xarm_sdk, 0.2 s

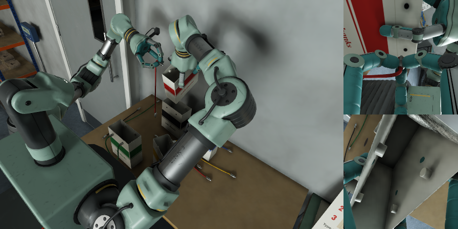R 561 2 1340, 42 21 -88, 2 -98 -22, 74, tips 0 -52 147, 36 20 146, -37 20 146. L 519 91 1370, 0 -94 -34, 9 -34 94, 6, tips 0 11 132, 10 -6 132, -10 -5 132. Base. Camera -44 -408 1801, 59 44 -68, 64 -76 6
right.set_servo_cartesian([561.3, 1.8, 1340.2, -166.1, -24.4, -4.5])
right.set_gripper_position(443)
right.move_thumb(0.0, -51.7, 146.6)
right.move_index(36.0, 19.8, 145.9)
right.move_middle(-37.1, 20.4, 145.9)
left.set_servo_cartesian([519.5, 90.7, 1370.3, 110.0, 4.8, 1.6])
left.set_gripper_position(38)
left.move_thumb(0.0, 11.3, 132.4)
left.move_index(9.6, -5.6, 131.9)
left.move_middle(-10.0, -5.1, 132.2)
base.move(0.0, 0.0, 0.0)

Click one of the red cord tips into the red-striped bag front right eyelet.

right.set_servo_cartesian([561.2, 1.9, 1340.5, -166.1, -24.4, -4.5])
right.set_gripper_position(355)
right.move_thumb(0.0, -41.9, 146.0)
right.move_index(32.6, 13.6, 144.8)
right.move_middle(-35.3, 15.1, 145.4)
left.set_servo_cartesian([519.6, 90.7, 1370.3, 110.0, 4.8, 1.6])
left.set_gripper_position(45)
left.move_thumb(0.0, -5.0, 118.8)
left.move_index(-12.3, 7.7, 110.6)
left.move_middle(13.4, 7.6, 109.7)
base.move(-0.1, -0.1, 0.0)
